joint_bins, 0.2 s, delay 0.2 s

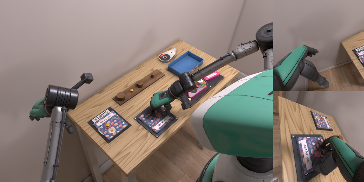R joints -33 108 12 126 65 -21 24, 428 -246 811, 1 0 -100, 80 60 1, 11, tips 18 29 107, 18 64 108, 6 45 64, -10 41 57, -22 42 52. L joints 92 39 -61 99 58 -93 50, 583 133 1064, 0 0 -100, -100 0 0, 96, tips 15 12 123, 21 -106 124, 4 -106 125, -13 -107 122, -28 -104 102. Torso joints 218. Base. Camera 113 349 1682, 40 -55 -73, -81 -58 -1

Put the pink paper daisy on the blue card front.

128 130 127 127 132 131 125 0 128 128 128 128 128 128 128 128 128 128 128 128 128 128 128 128 128 128 128 128 128 128 255 128 128 128 128 128 128 128 128 128 128 128 128 128 128 128 128 128 128 128
